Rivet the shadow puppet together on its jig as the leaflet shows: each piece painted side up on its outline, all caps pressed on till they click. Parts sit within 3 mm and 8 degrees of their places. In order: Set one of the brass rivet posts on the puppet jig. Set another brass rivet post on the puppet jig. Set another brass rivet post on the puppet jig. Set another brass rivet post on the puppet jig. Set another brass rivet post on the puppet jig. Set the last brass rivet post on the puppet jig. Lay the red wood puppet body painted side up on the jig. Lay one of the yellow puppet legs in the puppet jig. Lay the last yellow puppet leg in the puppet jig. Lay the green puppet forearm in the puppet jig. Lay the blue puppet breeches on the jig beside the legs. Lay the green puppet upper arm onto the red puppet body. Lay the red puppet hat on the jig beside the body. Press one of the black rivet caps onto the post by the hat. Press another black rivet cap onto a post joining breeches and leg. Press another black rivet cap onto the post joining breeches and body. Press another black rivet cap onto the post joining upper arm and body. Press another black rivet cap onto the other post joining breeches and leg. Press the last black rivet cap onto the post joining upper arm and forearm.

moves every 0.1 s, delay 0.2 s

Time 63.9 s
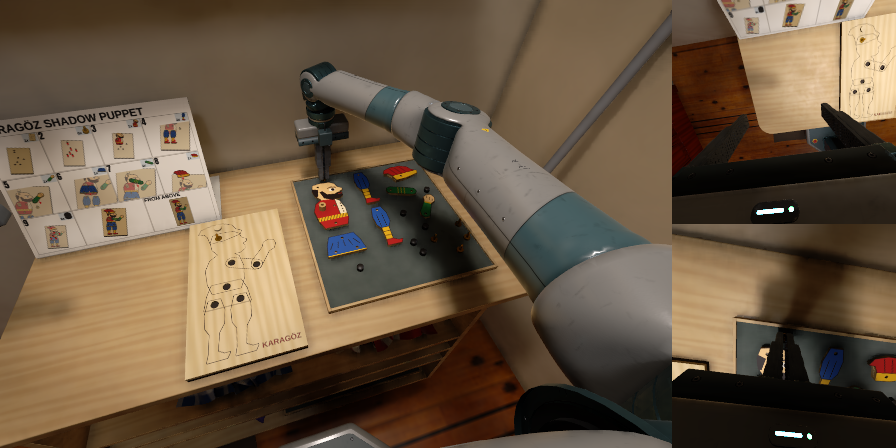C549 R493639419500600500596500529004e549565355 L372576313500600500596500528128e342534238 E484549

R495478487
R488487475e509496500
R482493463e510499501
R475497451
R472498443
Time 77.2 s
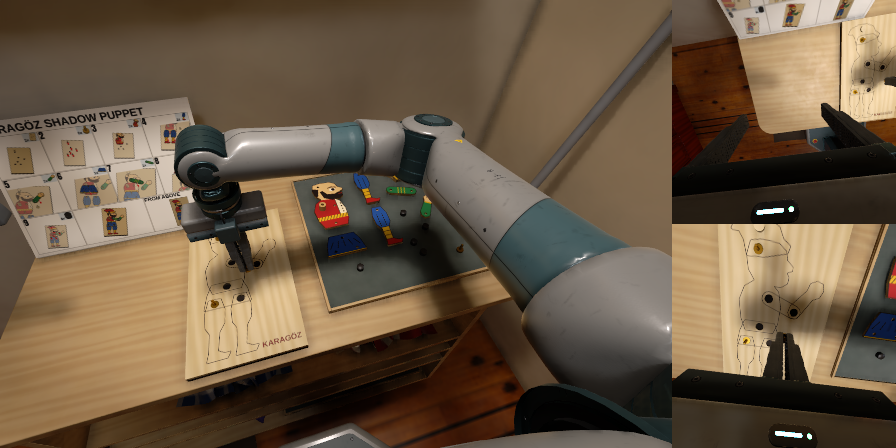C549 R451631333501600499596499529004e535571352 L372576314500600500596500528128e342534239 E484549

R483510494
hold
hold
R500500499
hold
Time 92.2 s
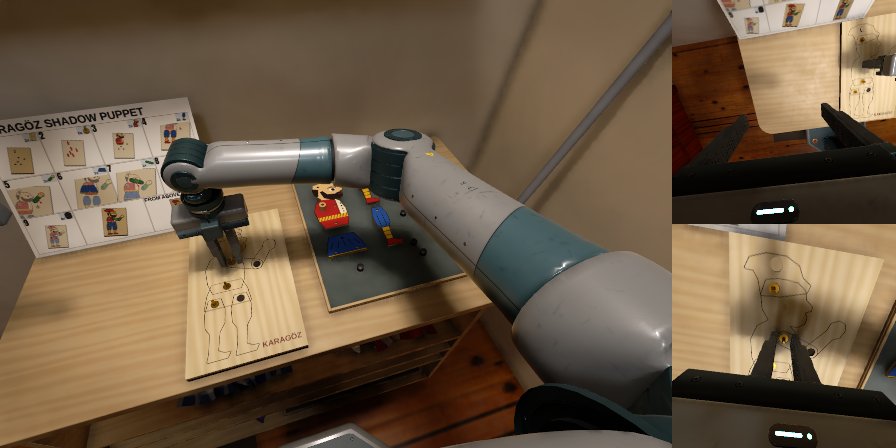C549 R444642347500600500596500529023e529575349 L372576314500600500596500528128e342534239 E484549

R501487499
R501479499
R501472499
R505473499
R510478501
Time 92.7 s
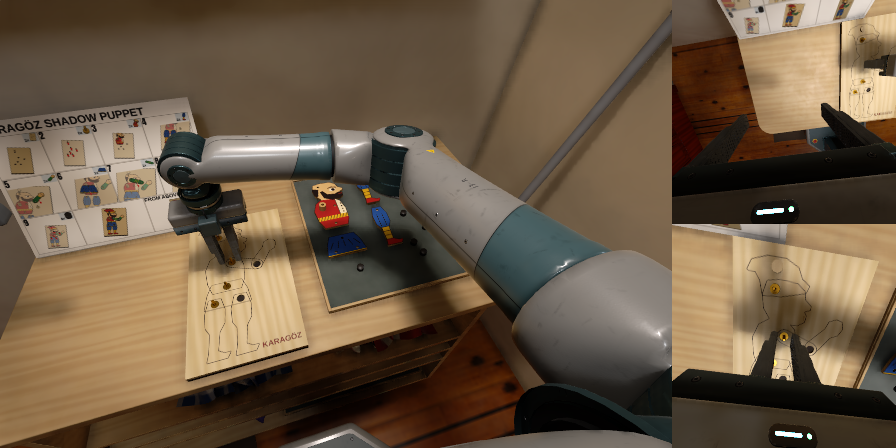C549 R444638347500600500596500529023e529573349 L372576314500600500596500528128e342534239 E484549

R521486502e518490507
R536492504
R551496506
R562498507
R569499508
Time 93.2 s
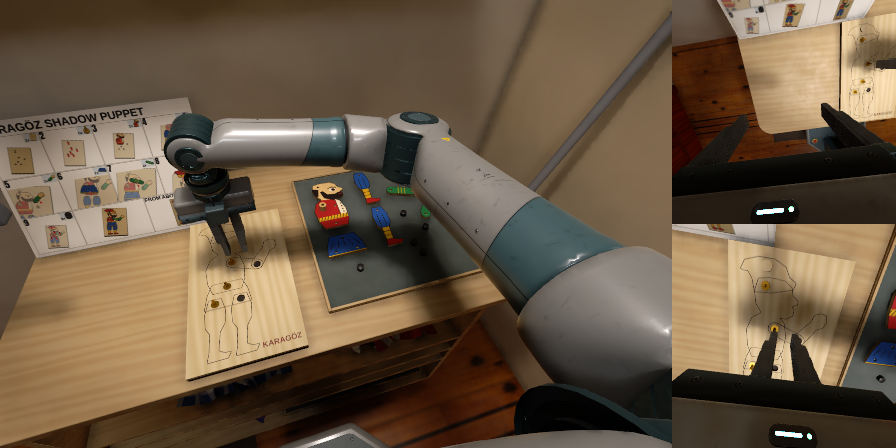C549 R453632348500600501596500528023e538569353 L372576314500600500596500528128e342534239 E484549

R573499509
R575500509
R575500508
R575500508e573498494
R575499508e571494491
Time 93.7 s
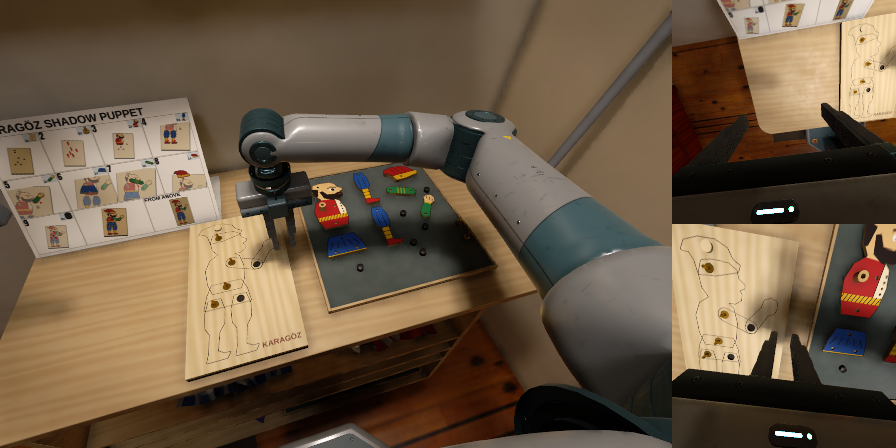C549 R480632352500600501596500529023e566571355 L372576313500600500596500528128e342534238 E484549

R575499509
R575499508
R575499508
R575499508
R575499509
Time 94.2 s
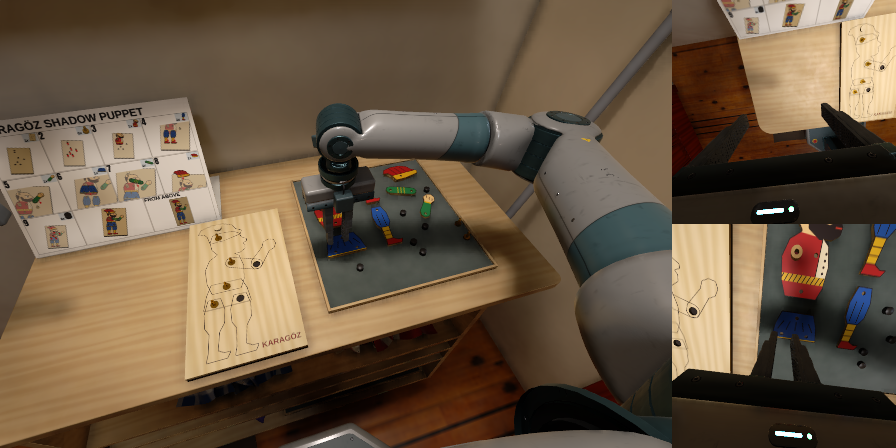C549 R509632356500600501596500529023e594568350 L372576313500600500596500528128e341534238 E484549

R575500509
R575500508
R574499508e559488463
R574499508e556486461
R574499509e553486459
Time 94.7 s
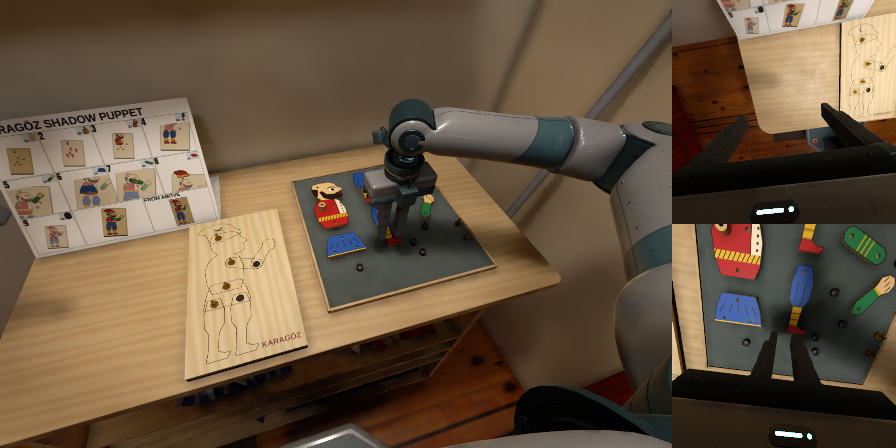C549 R538632360500600500596500529023e620566337 L372576314500600500596500528128e341534238 E484549

R575499509e550487457
R575499509e545487457
R572501508
R567506507
R556509506
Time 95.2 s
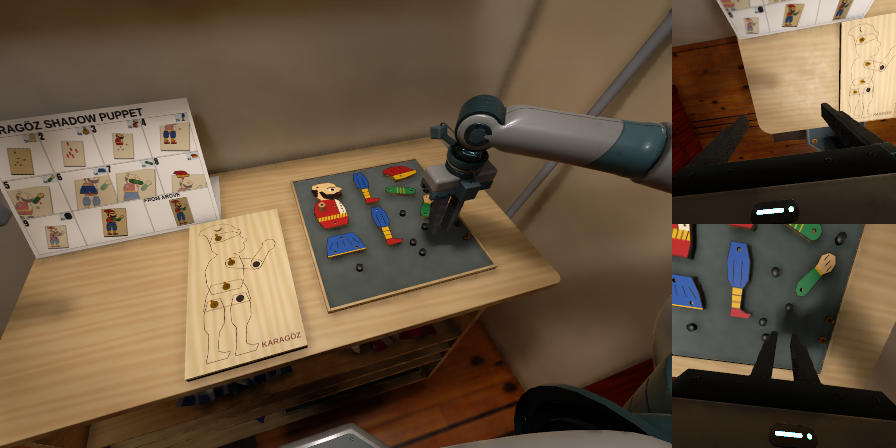C549 R569633364500600500596500529023e640560320 L372576314500600500596500528128e341535239 E484549

R542511504
R527509503
hold
hold
hold
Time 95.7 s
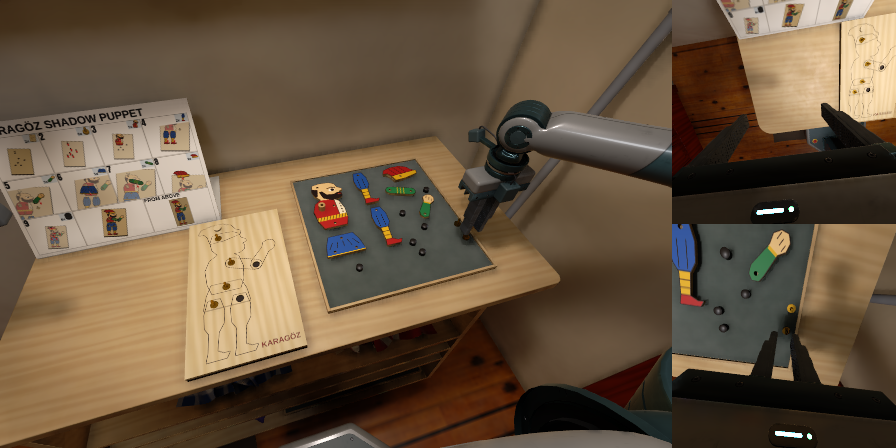C549 R582636366500600500596500529023e647559311 L372576314500600500596500528128e341535239 E484549

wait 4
R499499499
hold
hold
hold
R499503500
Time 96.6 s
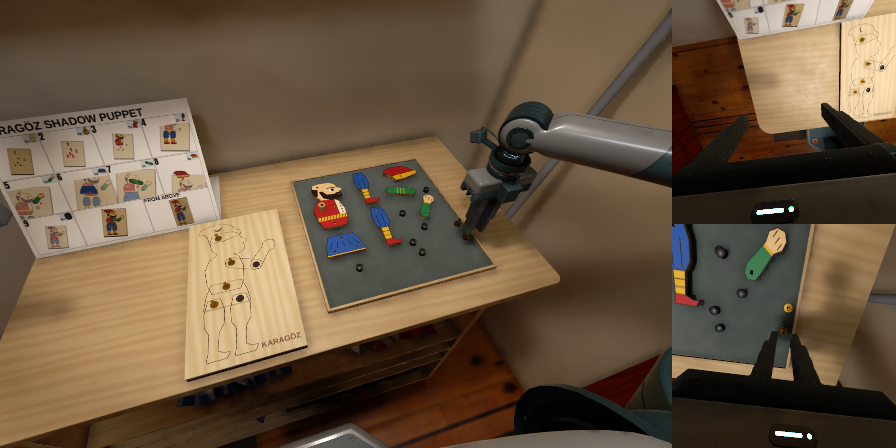C549 R583636366500600500596500528023e647559311 L372576314500600500596500528128e341535239 E484549

R498508502
R498513502
R498515502
R499514501
R499511500
hold
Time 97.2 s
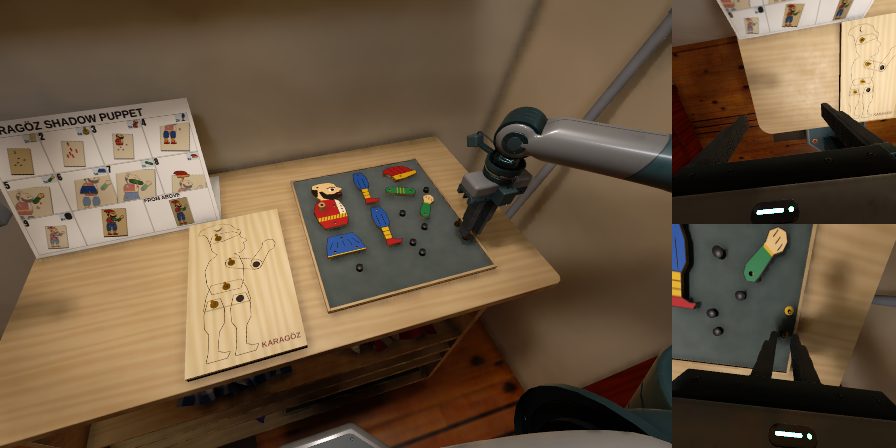C549 R582640367500600500596500528023e646560312 L372576314500600500596500528128e341535239 E484549

hold
hold
hold
R500500499500500500476
hold
